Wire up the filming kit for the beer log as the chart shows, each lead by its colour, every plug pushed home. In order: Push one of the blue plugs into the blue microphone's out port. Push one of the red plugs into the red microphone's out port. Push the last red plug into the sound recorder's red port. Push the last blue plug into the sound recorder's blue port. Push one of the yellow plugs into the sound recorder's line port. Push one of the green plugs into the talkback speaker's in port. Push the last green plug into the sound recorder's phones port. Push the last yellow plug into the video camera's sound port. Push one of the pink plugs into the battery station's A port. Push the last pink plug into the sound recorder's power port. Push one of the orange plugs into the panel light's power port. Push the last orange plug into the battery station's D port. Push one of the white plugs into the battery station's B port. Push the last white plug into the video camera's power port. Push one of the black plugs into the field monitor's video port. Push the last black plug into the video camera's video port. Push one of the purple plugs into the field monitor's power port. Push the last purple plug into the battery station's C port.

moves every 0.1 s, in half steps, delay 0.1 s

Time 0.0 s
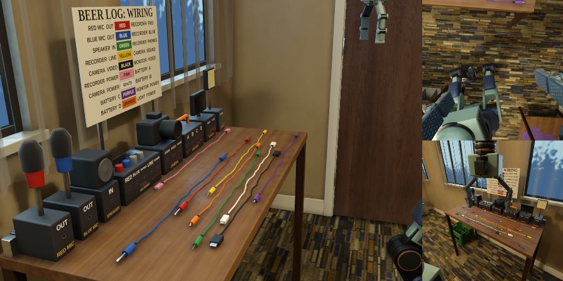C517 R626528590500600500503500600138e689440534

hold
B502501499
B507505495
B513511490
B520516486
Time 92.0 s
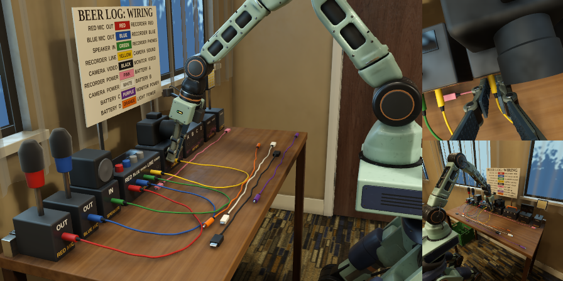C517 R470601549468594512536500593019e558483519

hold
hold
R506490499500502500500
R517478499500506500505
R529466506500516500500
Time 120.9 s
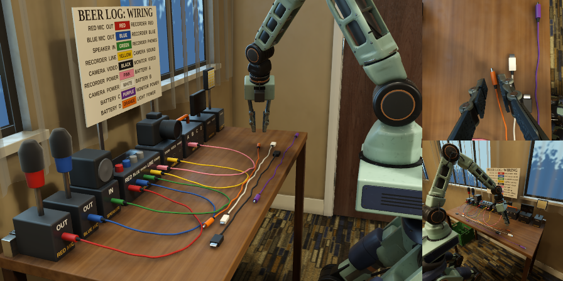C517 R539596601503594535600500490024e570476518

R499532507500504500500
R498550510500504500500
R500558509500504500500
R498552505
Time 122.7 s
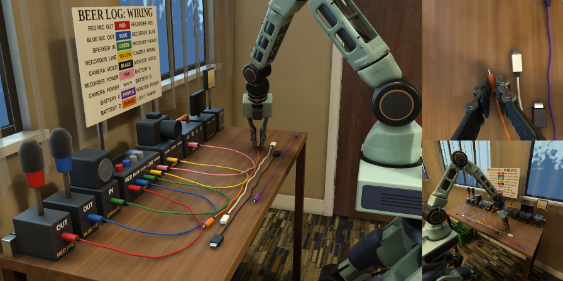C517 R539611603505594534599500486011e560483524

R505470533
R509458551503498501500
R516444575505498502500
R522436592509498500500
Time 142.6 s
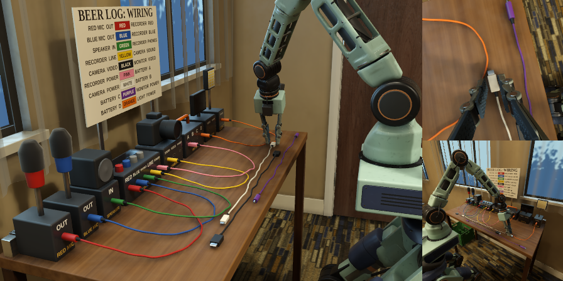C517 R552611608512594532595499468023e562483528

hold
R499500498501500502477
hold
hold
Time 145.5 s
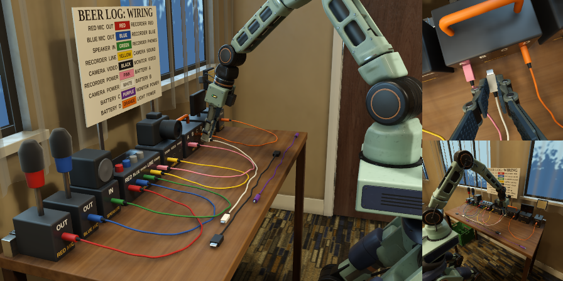C517 R494600590469594513538500592016e572483539

hold
R498502501
R500500500
hold
hold
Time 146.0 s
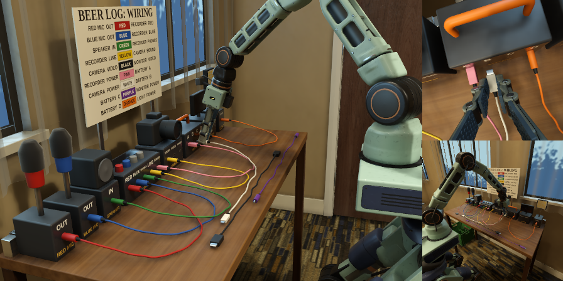C517 R492601590469594511536500593016e571484541

R497500504
R493500508
R491502509
R493502508
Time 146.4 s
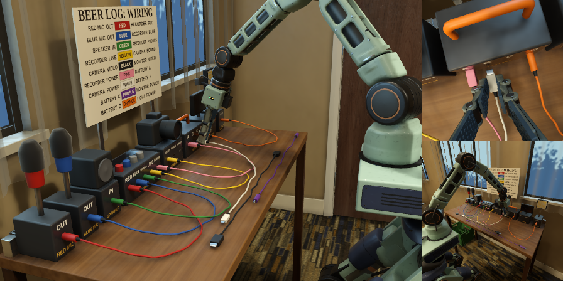C517 R491601591469594511536500593016e571485542

R492500506
R489500505
R488500503
R490500502
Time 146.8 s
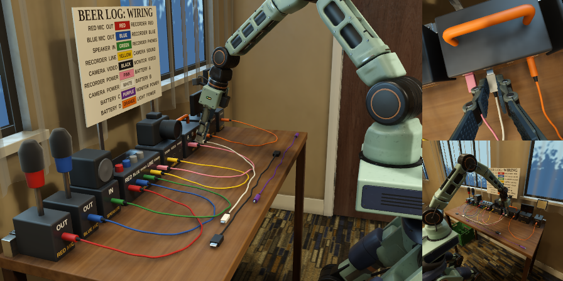C517 R489601592469594511536501593016e569486543

R487500504
R486502507
R483502506
R481502507
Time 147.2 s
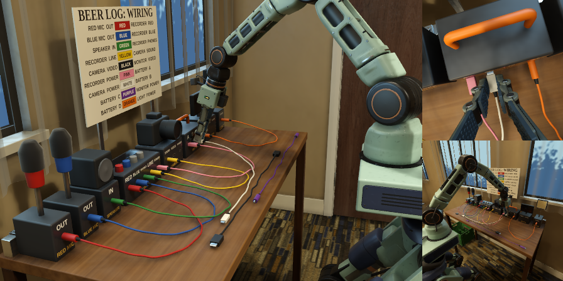C517 R488601593470595511536501593016e568487543

R477502509
R476502509
R476502509
R498502501500500500500
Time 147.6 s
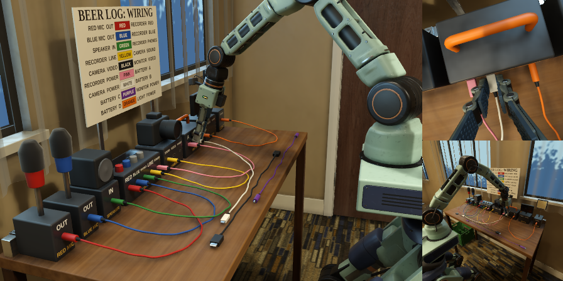C517 R487601593471595510535501593016e567489544

R498502501502500504500
hold
hold
hold
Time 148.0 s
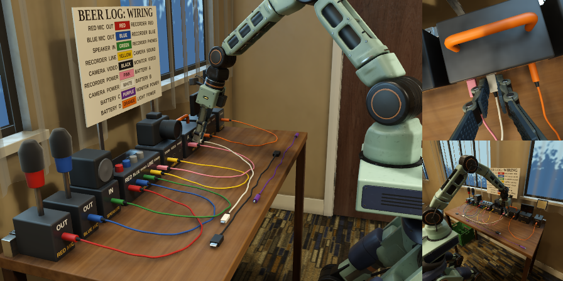C517 R487601593470595511535501594016e568488544

hold
R500500500
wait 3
R500500500500500500511
hold
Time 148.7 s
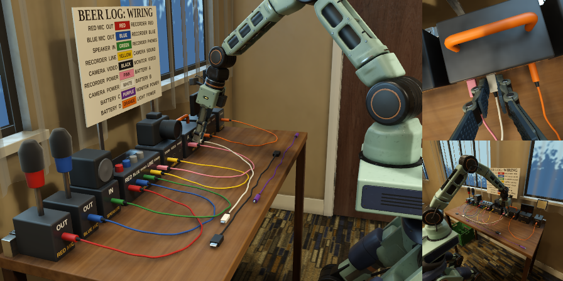C517 R487601593469595511535501594016e568488543

hold
hold
hold
hold
R505490497501498502500
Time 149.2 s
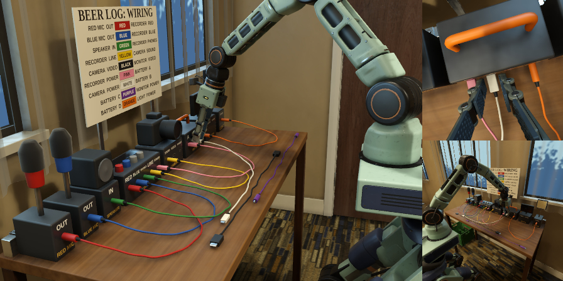C517 R487601593469595511535501594027e568488543

R512480492501494502497
R522466476501484502500
R527460454500476500500
R530460428500466500500
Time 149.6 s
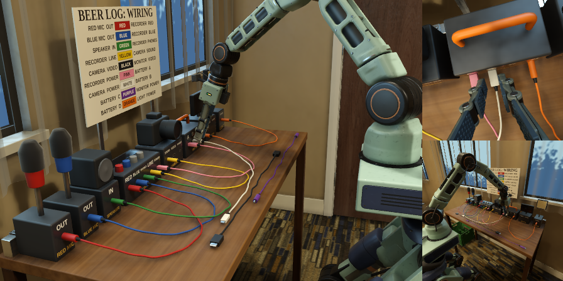C517 R490597591468594510530500596024e572484542

R528470405500458500500
R524480387500454500500
R518488374498450501500
R515494369497448499500
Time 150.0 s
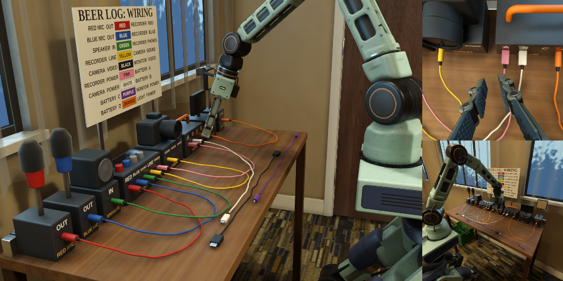C517 R496590571466594501501499600024e583476535

R514494371497450499500
R515496369498450501500
R515500369498450501500
R516506371497450499500
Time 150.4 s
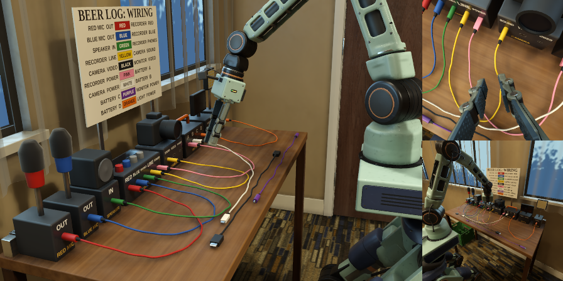C517 R500589543468594488463499593024e588472528

R516510371497452499500
R516514371498454501500
R515518369498452501500
R516518371498452501500
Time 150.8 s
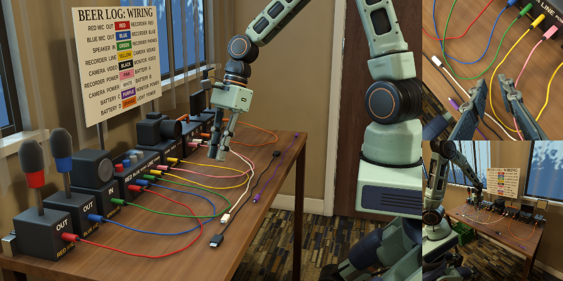C517 R503592515474594477432499574024e588470523

R516518375497454499500
R514516389497460499500
R513514405498466501500
R508508434500476500500
